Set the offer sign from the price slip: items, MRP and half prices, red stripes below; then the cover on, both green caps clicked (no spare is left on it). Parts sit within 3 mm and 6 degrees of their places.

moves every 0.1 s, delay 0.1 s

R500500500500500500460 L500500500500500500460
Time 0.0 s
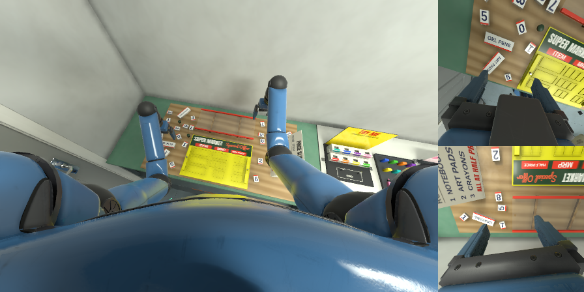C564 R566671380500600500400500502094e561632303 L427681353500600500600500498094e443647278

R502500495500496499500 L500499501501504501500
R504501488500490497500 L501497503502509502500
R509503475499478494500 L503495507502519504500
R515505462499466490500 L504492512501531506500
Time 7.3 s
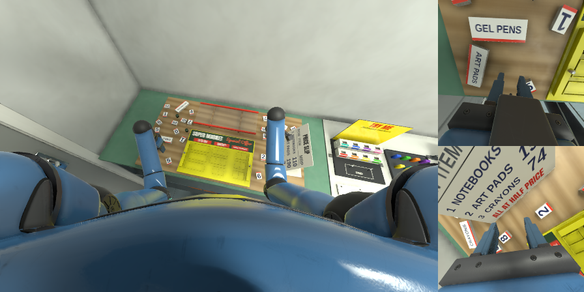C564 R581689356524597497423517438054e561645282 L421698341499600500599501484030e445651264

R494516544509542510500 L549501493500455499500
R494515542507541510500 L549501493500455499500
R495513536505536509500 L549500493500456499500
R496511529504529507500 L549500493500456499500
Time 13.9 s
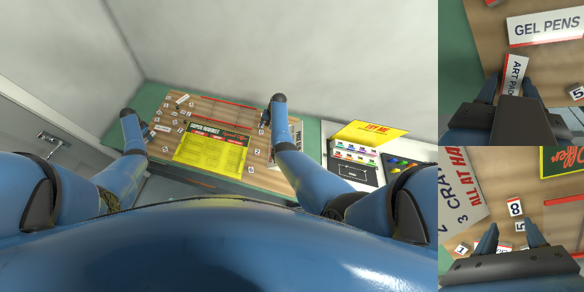C564 R578699384500600500404500528054e567629306 L387709368500600500584500446043e423632299

hold
L499498500
R497499505503501499500 L500492500
R495499510506503498500 L501485500500499500500
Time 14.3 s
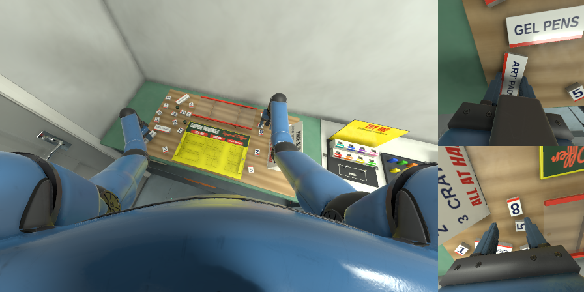C564 R578699384500600501404500529054e566629305 L387708368500600500584500446039e424632298

R492498514508504497500 L508479498500494500500
R491497517510504497500 L518477495500488500500
R492498514508503497500 L534482491500477500500
R496500509505502498500 L548490488500466500500
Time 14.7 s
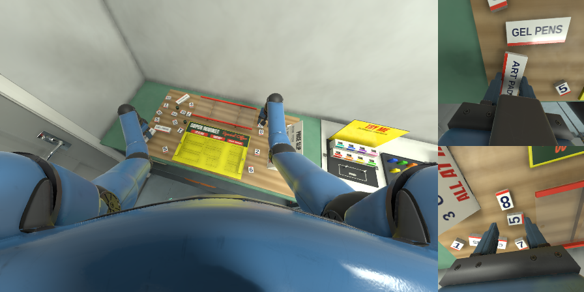C564 R574698391505599513406500534054e563631304 L393699366500600500591500459039e429637293

R498500504503501499500 L558496486500458500500
L563499485500455499500
L564501485500455499500
L563501485500456499500
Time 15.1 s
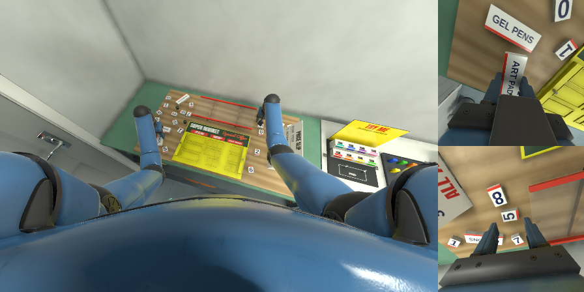C564 R573699393507598516406500535054e563631304 L418697361499600501598500521039e441645282

L562500485500456499500
L561500485500456499500
L556501486500459499500
L550501488500464499500
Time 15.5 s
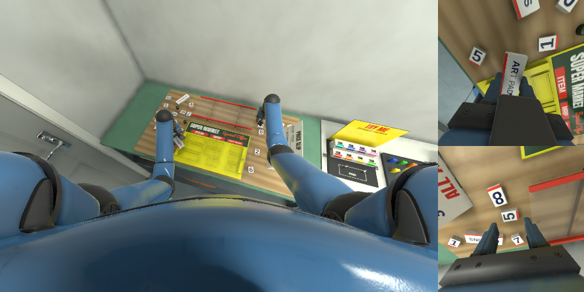C564 R573698393507598516406501535054e563631304 L442697355499600501570500571039e448648275

L540501491500472499500
L529502493500479499500
L517506496500487499500
L507510498500495500500
